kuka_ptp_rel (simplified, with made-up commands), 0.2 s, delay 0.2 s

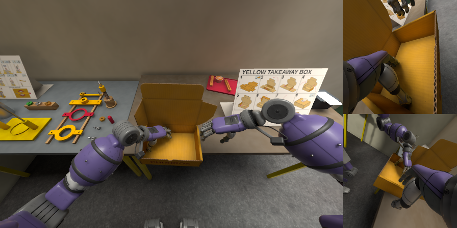R joints 37 56 -19 119 90 -71 -48, 379 -177 896, 3 11 -99, 15 98 11, 63, tips 15 10 124, 21 88 125, 4 87 126, -12 84 122. L joints 37 29 -35 115 39 -67 -12, 415 51 795, 3 -2 -100, -58 81 -3, 96, tips 16 13 121, 21 -106 124, 4 -107 125, -13 -106 122. Torso joints 440. Base. Head -1 50. Camera 158 -1 1320, 65 -1 -76, -1 -100 0

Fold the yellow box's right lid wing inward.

R: PTP_REL {A1 -4.15, A2 -0.61, A3 5.67, A4 -5.15, A5 5.61, A6 2.88, A7 -4.80}
R: GRIP(62.5)
L: PTP_REL {A1 0.04, A2 -0.01, A3 0.01, A4 -0.12, A5 0.08, A6 0.03, A7 -0.06}
L: GRIP(89.5)
